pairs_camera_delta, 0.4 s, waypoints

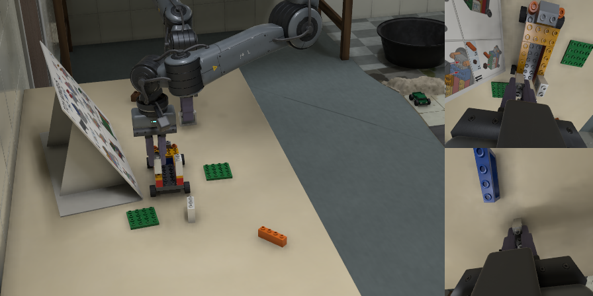R -96 -92 1960, 3 87 50, -22 -48 85, 14. L -149 24 1623, 2 87 49, 99 -10 12, 15. Base. Camera 925, -3 -87 -50

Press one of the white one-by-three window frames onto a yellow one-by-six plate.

R: position x=+0 y=+0 z=+0 grip=-14 | L: position x=+0 y=+6 z=+4 grip=-15 | base forward=+0 left=+0 turn_left=+0.0
